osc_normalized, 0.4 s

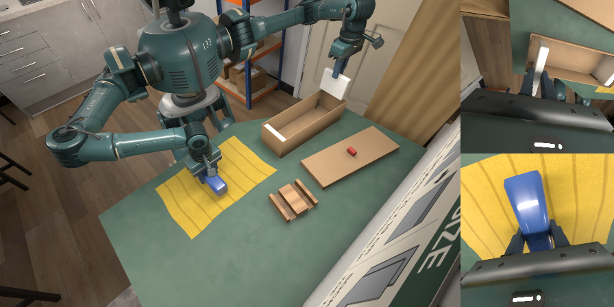R 385 -113 44, 0 0 -100, 18 -98 0, 48. L 346 458 205, 0 -1 -100, 10 -100 1, 15. Base. Camera 812 -191 700, -57 23 -79, 48 88 -9

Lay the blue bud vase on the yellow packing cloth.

[0.034, -0.001, -0.110, 0.000, 0.000, 0.000, 0.18, 0.010, 0.080, -0.164, 0.013, -0.004, 0.014, 0.76, 0.000, 0.000, 0.000]
